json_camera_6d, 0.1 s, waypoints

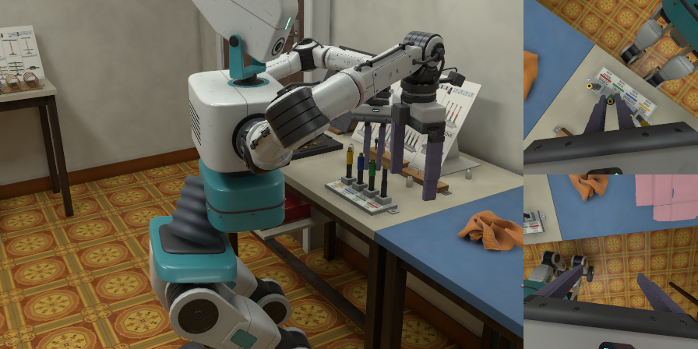R 298 11 1188, 2 92 39, 25 37 -90, 128. L 303 -24 1639, -5 99 14, -96 -9 27, 21. Base. Camera 718, -2 -92 -39
{"right": {"position": [0.298, 0.011, 1.188], "rotation": [0.969, -0.115, 0.218, 0.246, 0.369, -0.896], "gripper": 0.128}, "left": {"position": [0.303, -0.024, 1.639], "rotation": [-0.276, 0.124, -0.953, -0.960, -0.086, 0.267], "gripper": 0.021}, "base": [0.000, 0.000, 0.000]}

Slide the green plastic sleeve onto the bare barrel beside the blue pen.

{"right": {"position": [0.299, 0.011, 1.189], "rotation": [0.969, -0.115, 0.219, 0.246, 0.369, -0.896], "gripper": 0.128}, "left": {"position": [0.303, -0.024, 1.638], "rotation": [-0.267, 0.125, -0.956, -0.963, -0.082, 0.258], "gripper": 0.030}, "base": [0.000, 0.000, 0.000]}
